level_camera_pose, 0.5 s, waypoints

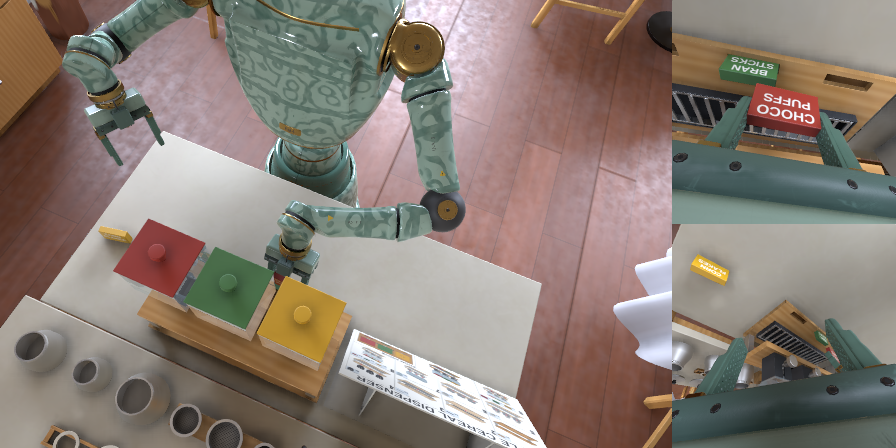R -372 890 587, 23 91 -34, 80 2 59, 87. L -41 1050 340, -14 94 -31, 91 -1 -42, 69. Base. Camera 1153, 6 90 43, 100 -7 0
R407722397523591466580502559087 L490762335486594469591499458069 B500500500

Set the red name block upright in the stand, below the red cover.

R407722397523591466580502560087 L448763351487594469592499461059
